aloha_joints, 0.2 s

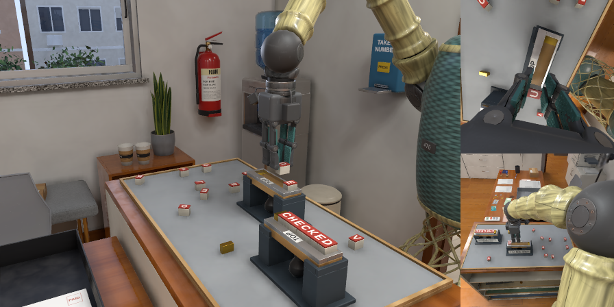R joints 146 -2 40 103 -26 -51 121, 638 124 160, 1 0 -100, -93 -37 -1, 25. Torso joints 560. Camera 837 962 445, -10 -95 -31, -99 11 -1
[2.549, -0.031, 0.704, 1.803, -0.460, -0.895, 2.111, 0.22, 0.560]

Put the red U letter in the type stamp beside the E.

[2.546, -0.043, 0.697, 1.814, -0.455, -0.880, 2.121, 0.00, 0.560]
